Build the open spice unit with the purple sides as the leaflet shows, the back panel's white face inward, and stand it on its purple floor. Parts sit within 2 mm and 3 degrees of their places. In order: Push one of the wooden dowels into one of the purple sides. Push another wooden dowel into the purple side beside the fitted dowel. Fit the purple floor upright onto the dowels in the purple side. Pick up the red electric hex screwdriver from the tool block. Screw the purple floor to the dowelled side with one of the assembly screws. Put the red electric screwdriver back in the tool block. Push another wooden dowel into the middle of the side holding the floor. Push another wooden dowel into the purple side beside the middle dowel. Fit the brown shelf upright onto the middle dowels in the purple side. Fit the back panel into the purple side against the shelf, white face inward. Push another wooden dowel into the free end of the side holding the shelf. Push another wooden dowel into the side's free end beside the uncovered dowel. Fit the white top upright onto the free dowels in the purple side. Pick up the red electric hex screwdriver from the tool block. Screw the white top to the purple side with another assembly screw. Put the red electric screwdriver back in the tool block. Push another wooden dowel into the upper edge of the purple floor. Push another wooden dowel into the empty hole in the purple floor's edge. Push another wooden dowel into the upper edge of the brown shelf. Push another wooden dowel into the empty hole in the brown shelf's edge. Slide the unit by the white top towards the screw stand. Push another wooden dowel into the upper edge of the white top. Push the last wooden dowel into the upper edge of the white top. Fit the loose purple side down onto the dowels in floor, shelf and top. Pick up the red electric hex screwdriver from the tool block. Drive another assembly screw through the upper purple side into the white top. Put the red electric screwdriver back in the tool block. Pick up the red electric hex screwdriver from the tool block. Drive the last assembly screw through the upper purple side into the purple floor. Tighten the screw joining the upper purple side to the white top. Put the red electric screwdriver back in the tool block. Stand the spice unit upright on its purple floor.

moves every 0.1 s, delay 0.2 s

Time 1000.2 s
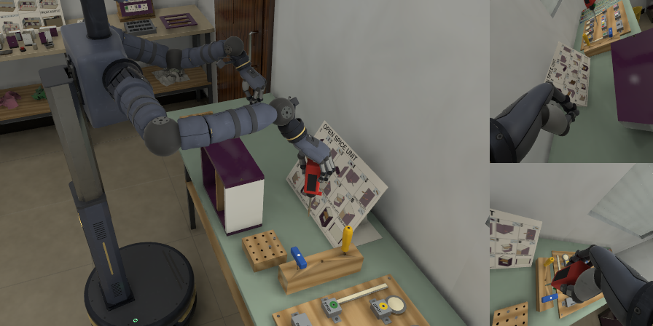C539 R549705492500600500598500479035t517522624i524572625m505572625r488572621l473568609e451658465 L507723612498600499420499560000t515456618i524456623m508452624r490457556l478458551e429706667

R488496509500482500500 Lt498513503i501492503m502495503r499499498l500499499
R488503509500482500500 Lr499500501l501501501
R487510509500482500500 Lt498506502i500498501m501498501r500501504l501502503
R487517509500481500500 Lt502481493i496511495m499510494r500502505l501502504
R487523509500481500500 Lt506463481i493521489m498519486r500501503
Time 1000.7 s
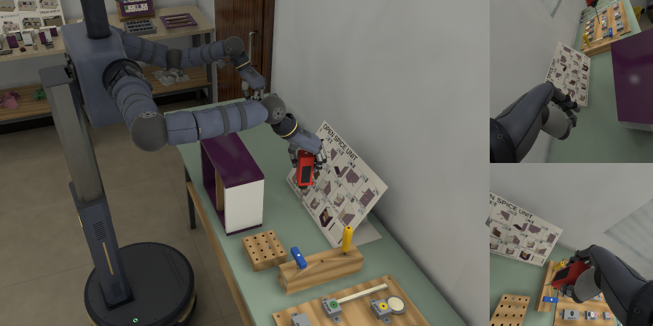C539 R543703496500600500600500509035t517522624i524572625m505572625r488572621l473568609e445653463 L507723612498600499420499560000t512464619i526449626m505450626r490456554l478457549e429706667

R487527510500482500500 Lt508461476i493521487m500520484r499500500l500500501
R487528509500482501500 Lt505472483i496514491m501515489r500499497l500499498
R487528509500481501500 Lt503481489i498512494m498513492
R487528509500481500500 Lt501488493i499509496m498509495
R487528509500482500500 Lt499495496i502506498m498505498r500499498l500499498
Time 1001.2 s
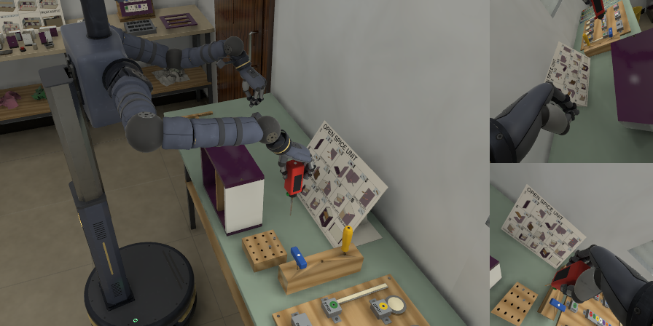C539 R536717501500600500589500546035t517522624i524572625m505572625r488572621l473568609e442652462 L507723612498600499420499560000t515453617i522453624m506453623r490457557l478459552e429706667

R487528509500482500500 Lt497501499i503503500m497501501r500499498
R487528510500481500500 Lt496510502i500495502m497497503r500499498l500499498
R488529510500481500500 Lt497513503i500494502m501495503r500499500l501500500
R488529509500482500500 Lr500501502l501501502
R489530508500484500500 Lt499504502i500499500m501499500r500502504l501502504
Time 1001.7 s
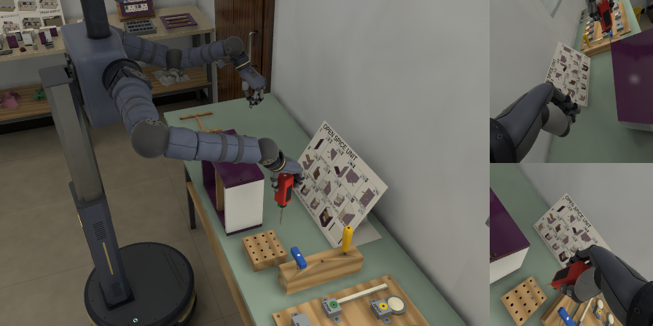C539 R529733506499600500568500573035t517522624i524572625m505572625r488572621l473568609e444657462 L507723612498600499420499560000t515458618i525451625m504453624r490456554l477457549e429706667

R492528505500489499500 Lt503480494i496511496m499510494r500502505l501502504
R496524503500494499500 Lt506462481i493520489m498519486r500501503
R498515500i496469488r501493499 Lt507460476i493522488m499520485r500499500l501500500
Lt505472483i495516491m500514490r500499497l500499498
Lt502481488i497514493m498512492
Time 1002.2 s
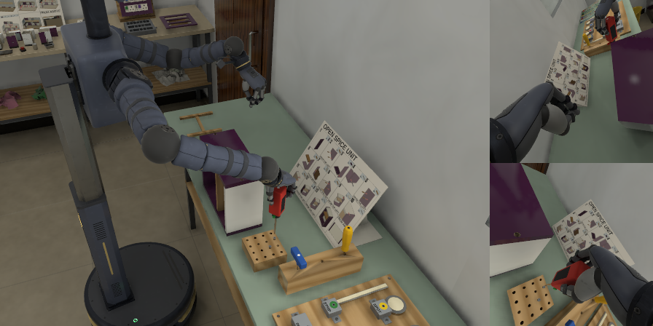C539 R526747509500600500552500586035t516522624i524572625m505572625r488572621l473568609e449662464 L507723612498600499420499560000t514455617i523454624m503455622r490458559l479460553e429706667

Ri504470490r501493499 Lt501488492i499511495m498508495l500499498
R499498501 Lt499495496i500507498m498504498r499499498l500499498
Lt497502499i501502499m497499501r499499498
Rt502550475i499469489 Lt496510502i499496501m498496503r500499498l500499498
Lt497513503i501495502m501494504r500499499l500499500
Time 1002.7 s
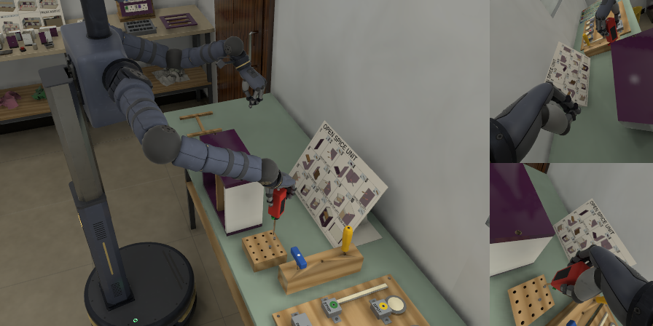C539 R525749509500600500552500586035t517522624i521572625m504572625r489571622l473568609e450663464 L507723612498600499420499560000t516454617i526453625m505456622r490457555l478458550e429706667

Lr500501502l501501502
Lt498505501i501497501m500498501r500502504l501502504
Lt502481493i497509497m499510494r500502504l501502504
Lt506463481i494518490m498519486
Lt507461477i493520488m500520485r500499500l500499500
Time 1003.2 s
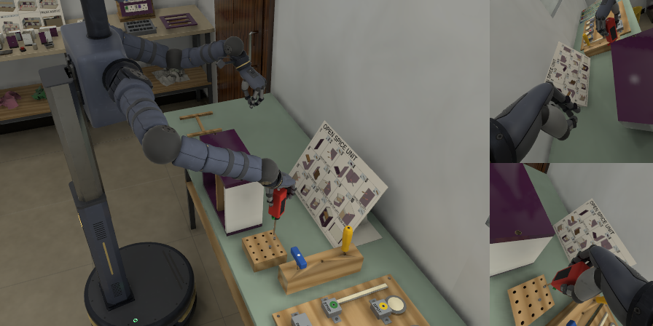C539 R525749509500600500552500586035t517522624i518572625m504572625r489571622l473568609e450663464 L507723612498600499420499560001t512466620i525450626m505450626r490458556l478459551e429706667

R500499499 Lt505472483i495514491m500515489r500499497l500499498
R502500497t501550475r500492498 Lt503480488i498513493m498513491
R502501497 Lt501488492i499509496m498509494l500499498
R501501499 Lt499495496i501506498m498505497r500499498l500499498
R499501501 Lt497502499i502502500m497500501r500499498
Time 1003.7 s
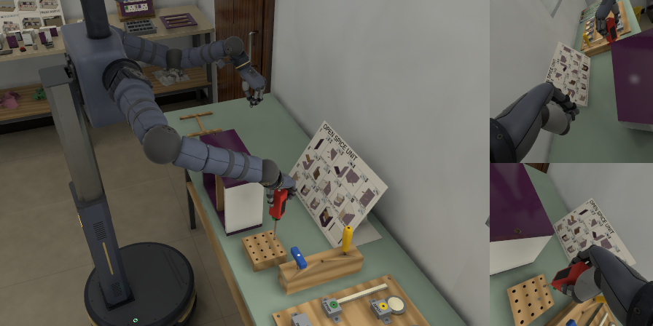C539 R526749508500600500552500586035t516522624i518572625m504572625r488571622l473568609e450663464 L507723612498600499420499560000t516454617i521452625m506455623r490457556l478458551e429706667

R499501501 Lt496510502i500495502m498496503r500499498l500499498
R499501500 Lt497513503i500494502m501495503l500500499
R499501500 Lr500501502l501501502
R499501500 Lt500494498i498504498m500504497r500502504l501502504
R499501501 Lt504472488i495514493m499514490r500501505l501502504
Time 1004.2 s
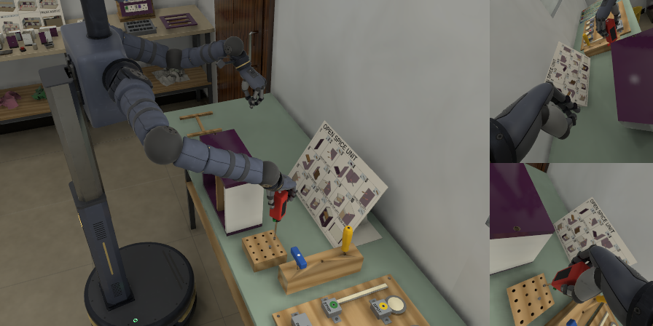C539 R526751507500600500552500586035t516522624i518572625m504572625r488571622l473568609e451664464 L507723612498600499420499560000t513464619i525449626m505451625r490456554l477457549e429706667

R500501501 Lt508458476i493522487m498521484r500500502l501501502
R499502501t501550475 Lt506468482i495514492m498516489r499499498l500499498
R499502500 Lt504476487i497507495m497513491l500499498
R499502500 Lt502484491i500505497m497510494l500499498
Lt502492495i502503499m497506497r500499498l500499498
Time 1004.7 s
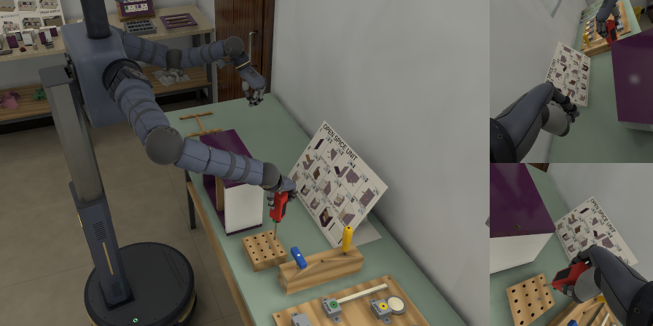C539 R526752508500600500552500586035t515522624i518572625m504572625r488571622l473568609e451664464 L507723612498600499420499560000t513456618i522457623m507453623r490458558l478459553e429706667

Lt501500499i504500501m496503499r500499498
Lt499508502i501493503m497499502r500499498l500499498
Lt499511503i502492502m501497502r500499499l501500500
R499501500 Li501495502r500501502l501501502
Lt501493498i498504498m500504497r500502504l501502504
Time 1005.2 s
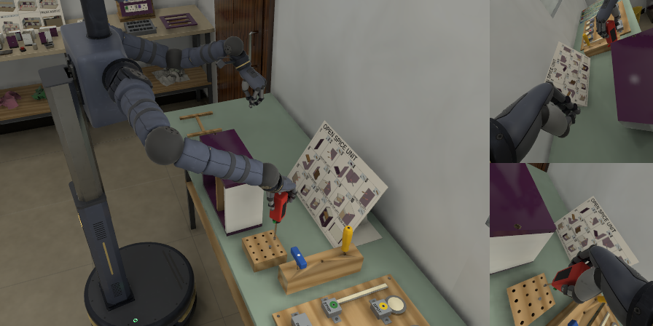C539 R526752508500600500552500586035t514522624i518572625m504572625r488571622l473568609e451664464 L507723612498600499420499560000t513460618i525451625m504451625r490456554l478457549e429706667

Lt505471487i495514493m499515490r500502504
R500501499 Lt508458475i493522487m498522484r500500502
Lt506466478i494516490m498518486r500499499l500499499
R500502500 Lt503474484i496510494m497514490r500499497l500499498
Lt502481489i498508496m497511493
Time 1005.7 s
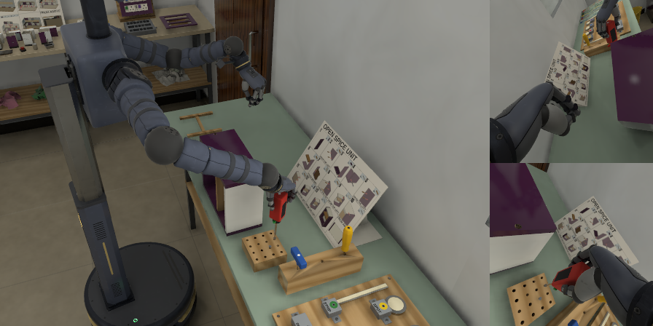C539 R526752508500600500552500586035t514522624i518572625m504572625r488571622l473568609e451664464 L507723612498600499420499560000t515456618i523456623m507453623r490458558l478459553e429706667

Lt502489493i501507497m498507496r500499498l500499498
Lt500496497i503503500m497503499r500499498l500499498
Lt498505500i500496502m498499501r500499498
Lt498514504i501493503m502495504r500499498l500499499
Lr500500501l501501501
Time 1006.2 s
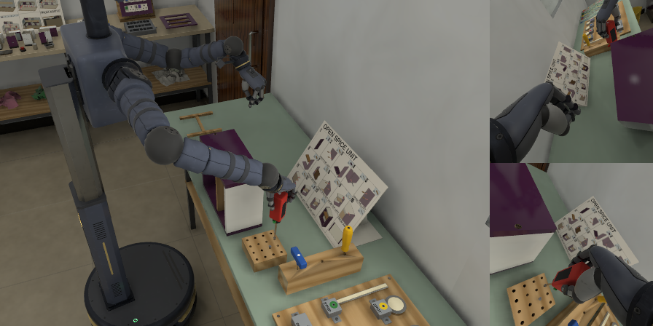C539 R526752508500600500552500586035t514522624i518572625m504572625r488572622l473568609e451664464 L507723612498600499420499560000t514455617i525454624m503454623r490456555l478457550e429706667

Lt499509503m501497502r500501503l501502503
Lt501492498i499503499m500504497r500502505l501502504
Lt504471487i495514493m499514490l501501504
Lt507457475i492522487m498522484r500501501l501500501
Lt506466479i493516490m497518487r500499498l500499499
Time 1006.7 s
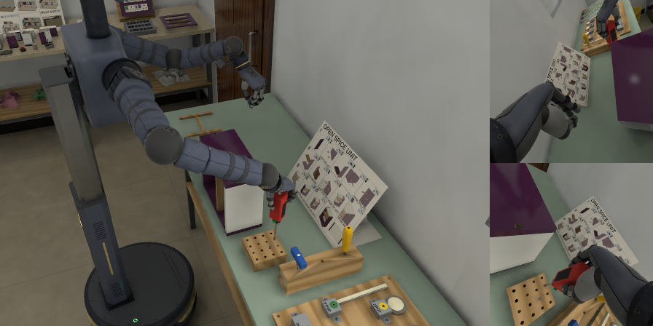C539 R526752508500600500552500586035t514522624i518572625m504572625r488572622l473568609e451664464 L507723612498600499420499560000t513462619i525452625m505452624r490458558l478459552e429706667

Lt504474485i496509495m496514491l500499498
Lt503482489i498507497m497511493r500499497l500499498
Lt502489493i501505498m497507496r499499498l500499498
Lt501497497i502502500m496503499r499499498
Lt499505501i501495502m498499501r499499498l500499498
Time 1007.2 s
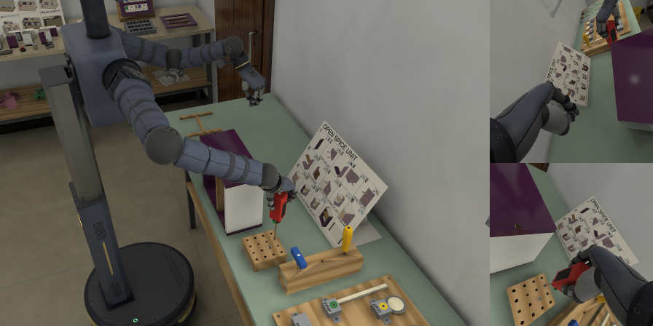C539 R526752508500600500552500586035t514522624i518572625m504572625r488572622l473568609e451664464 L507723612498600499420499560000t515456618i524456623m508452624r490457556l478458551e429706667

Rt502550476r499492498 Lt499513504i501492503m502495504r500499498
Li501494502m502496503r500500501l500501501
Lt500507503i500496501m501498501r500501503l501502503
Lt502486496i497508497m500508495r500502505l501502504
Lt505466484i494518491m499517488
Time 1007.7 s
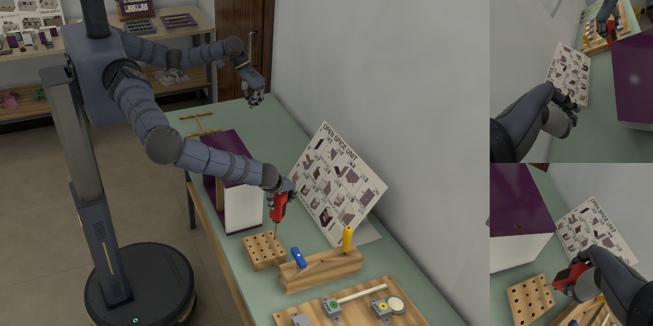C539 R526752508500600500552500586035t514522624i518572625m504572625r487572622l473568609e451664464 L507723612498600499420499560002t513466621i526449626m505449627r490456555l478458550e429706667

Lt508458474i493522487m498522484r500500501l501500501
Lt506467479i495518489m498517487r500499498l500499498
Lt505474485i498515492m497514491
Lt503482489i499510495m497510494r500499498
Lt501489494i500506498m497506497r500499498l500499498
